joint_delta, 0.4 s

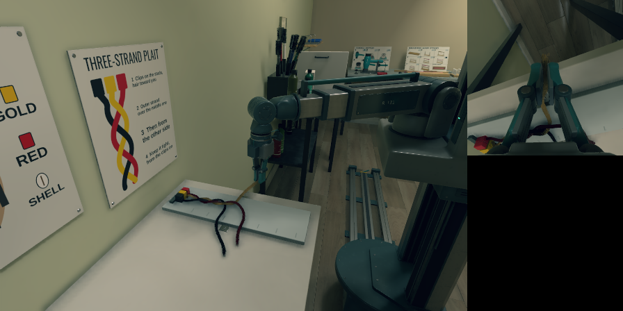R joints -35 90 57 57 0 -89 -35, 521 329 825, 0 0 -100, -94 35 0, 5. Torso joints 567. Base. Camera 314 1060 1271, 34 -83 -43, -93 -37 -2

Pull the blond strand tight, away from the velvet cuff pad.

R416482488488502518903495 B500500500
